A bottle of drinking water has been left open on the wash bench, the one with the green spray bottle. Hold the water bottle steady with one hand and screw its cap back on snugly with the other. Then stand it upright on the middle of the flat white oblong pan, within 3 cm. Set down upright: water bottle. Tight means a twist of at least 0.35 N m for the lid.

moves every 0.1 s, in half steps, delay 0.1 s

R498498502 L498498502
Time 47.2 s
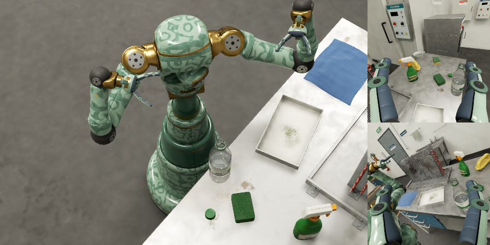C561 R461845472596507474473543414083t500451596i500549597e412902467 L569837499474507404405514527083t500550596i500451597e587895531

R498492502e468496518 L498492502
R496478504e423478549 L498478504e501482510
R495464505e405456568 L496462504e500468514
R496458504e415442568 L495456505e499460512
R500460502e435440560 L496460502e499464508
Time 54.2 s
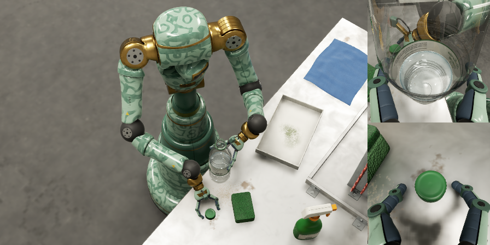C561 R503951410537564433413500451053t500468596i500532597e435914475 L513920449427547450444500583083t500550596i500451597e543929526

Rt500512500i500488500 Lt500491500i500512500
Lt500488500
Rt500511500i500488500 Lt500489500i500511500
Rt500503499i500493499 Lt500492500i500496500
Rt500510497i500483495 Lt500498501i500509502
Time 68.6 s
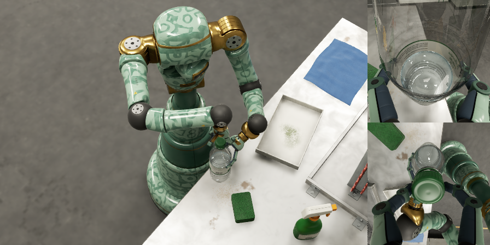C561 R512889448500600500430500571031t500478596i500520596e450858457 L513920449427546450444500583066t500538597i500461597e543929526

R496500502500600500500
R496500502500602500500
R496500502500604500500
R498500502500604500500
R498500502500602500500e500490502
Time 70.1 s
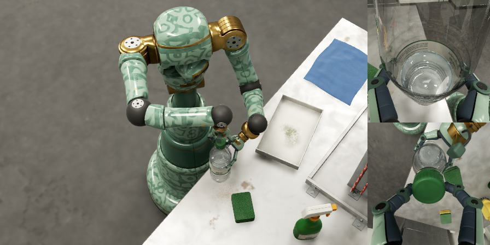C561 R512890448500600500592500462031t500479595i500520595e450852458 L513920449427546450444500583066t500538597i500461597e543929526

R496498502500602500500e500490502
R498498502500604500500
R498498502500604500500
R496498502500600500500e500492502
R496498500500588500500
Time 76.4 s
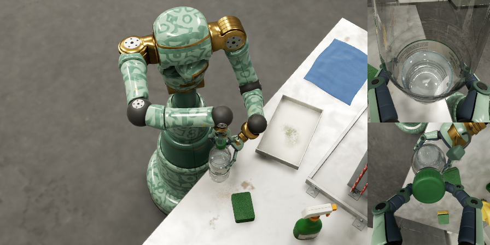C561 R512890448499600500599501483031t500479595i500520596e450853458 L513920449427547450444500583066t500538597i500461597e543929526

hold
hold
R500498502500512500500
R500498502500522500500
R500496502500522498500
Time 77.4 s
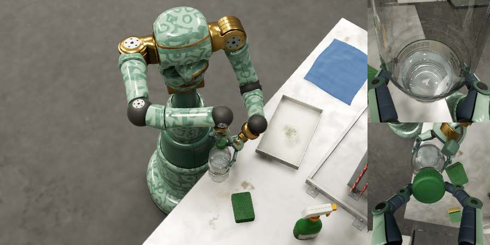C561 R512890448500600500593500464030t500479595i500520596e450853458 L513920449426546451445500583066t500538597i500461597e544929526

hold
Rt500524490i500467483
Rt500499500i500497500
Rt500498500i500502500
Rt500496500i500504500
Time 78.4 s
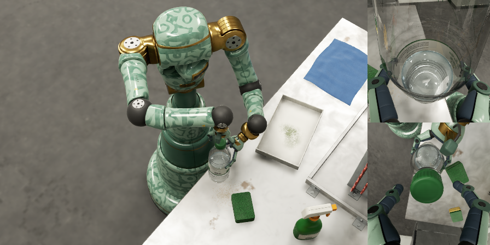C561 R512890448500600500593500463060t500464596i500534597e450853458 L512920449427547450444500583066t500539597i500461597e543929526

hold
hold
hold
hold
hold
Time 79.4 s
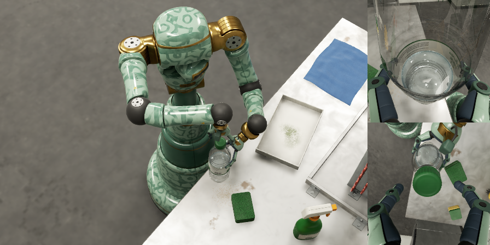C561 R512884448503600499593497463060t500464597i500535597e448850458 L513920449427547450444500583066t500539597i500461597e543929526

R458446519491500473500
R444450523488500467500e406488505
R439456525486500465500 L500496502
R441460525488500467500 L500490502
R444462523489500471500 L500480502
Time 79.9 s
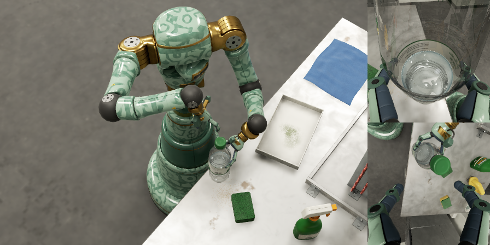C561 R498871454531594488588467465060t500464597i500535597e425848460 L513920449427547450444500583066t500538597i500461597e544929526

R456468521491500477500 L503468506500498500500
R470478518494500483500 L511458511498494500500
R483488510497500490500 L524452519498486500500
R493494505498500496500 L535454526500476500500
L548462535500470500500e509504527
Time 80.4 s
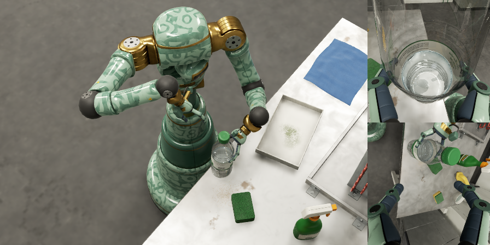C561 R491866456544588483582453467060t500464597i500535597e413849464 L517910452433547443436500576066t500539597i500461597e547928527

L561472543500468500500e509506541
L572480550500468500500e512504553
L577488553500468500500e513502561
L579494553500466500500e508502564
L579496553500466500500e501500562
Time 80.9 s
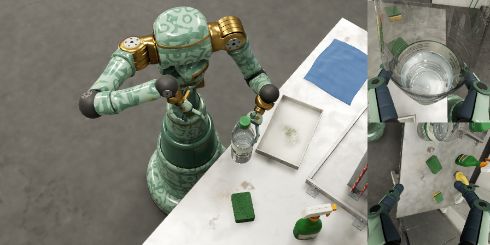C561 R492866456544588483582453467060t500464597i500535597e413849464 L537906464453547426416500554066t500539597i500461597e549929542

L579496553500466500500e499498559
L579494553500466500500e494498553
L579494553500466500500e492498547
L579496555500468498500e491496541
L577498553500468500500e490498537
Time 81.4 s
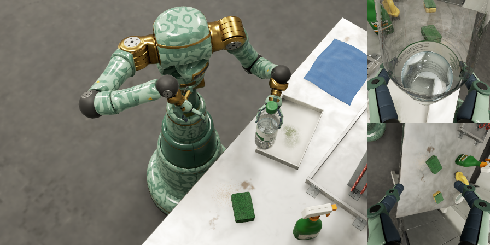C561 R492866456544588483582453467060t500464597i500535597e413849464 L559906477478547415403500525066t500539597i500461597e547928556

L577498551500466500500e490498531
L570504548500466500500
L561514543500468498500
L548522535500474498500
L535526526500484500500
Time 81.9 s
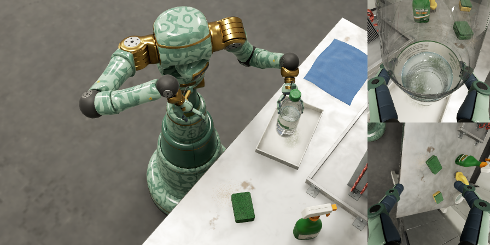C561 R492866456544588483582453467060t500464597i500535597e414849464 L577910489503547412400501496066t500539597i500461597e542928563

L520530518
L509530509
L500524504
L498518502
L496510502
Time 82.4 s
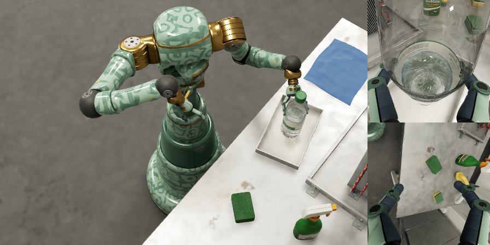C561 R492866456544588483582453467060t500464597i500535597e414849464 L581918491505547412400500494066t500539597i500461597e537928565

L496504502
hold
L498498502
hold
hold
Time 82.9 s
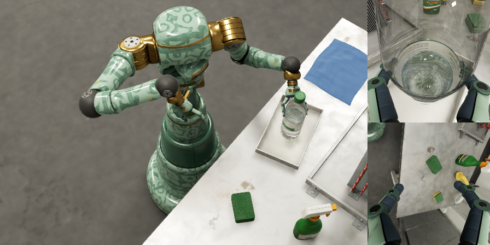C561 R492866456544588483582453467060t500464597i500535597e414849464 L581919491505547412400500494066t500539597i500461597e537928566

L500500502t500485500i500525499
Lt500499500i500500501
Lt500502500i500498500
Lt500503500i500496500
Lt500508500i500493500
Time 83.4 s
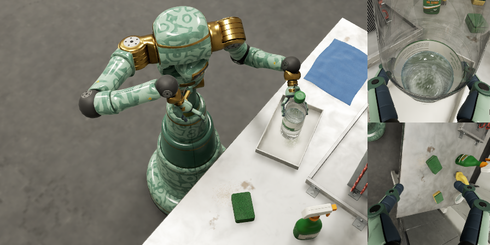C561 R491866456544588483582453467060t500464597i500535597e414849464 L581919491505547412400500494073t500543597i500458597e537928566

Lt500509499i500492499
hold
Lt500502500i500498500
Lt500499501
hold
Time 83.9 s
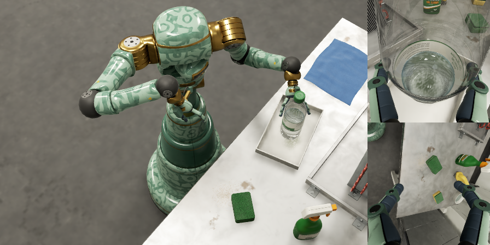C561 R492866456544588483582453467060t500464597i500535597e414849464 L581919491505547412400500494083t500551596i500450597e537928565

hold
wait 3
L499498506
L497496512
L497490525
L495486541e488496520
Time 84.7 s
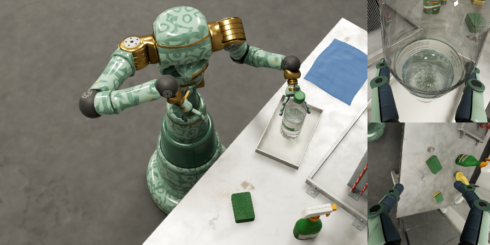C561 R492866456544588483582453467060t500464597i500535597e414849464 L581918493505547412400500494083t500550597i500450597e536928567

L495482559e481492530
L495476573e479484541
L495476573
L496480565
L498484549
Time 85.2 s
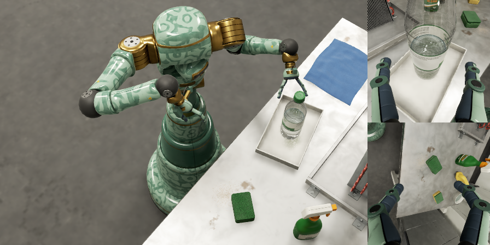C561 R491866456544588483582453468060t500464597i500535597e414849464 L579913510506547412400500494083t500550597i500450597e531924577

L498488530
L498494518
hold
hold
hold
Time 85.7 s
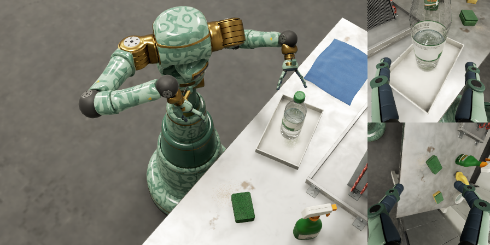C561 R491866456544588483582453467060t500464597i500535597e414849464 L579911514505547412400500494083t500550597i500450597e529923579

hold
L498498502
hold
hold
hold
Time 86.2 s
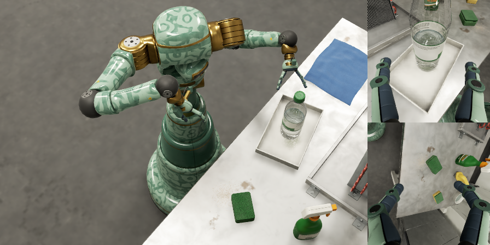C561 R491866456544588483582453467060t500464597i500535597e414849464 L579911514505547412400500494083t500550597i500450597e529923579

hold
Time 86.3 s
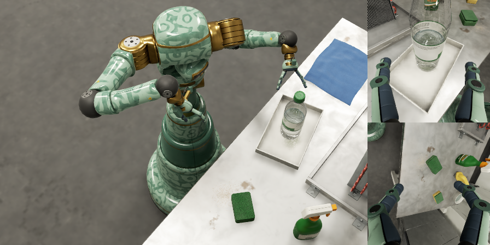C561 R491866456544588483582453467060t500464597i500535597e414849464 L579911514505547412400500494083t500550597i500450597e529923579

hold
hold
hold
hold
hold
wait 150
done
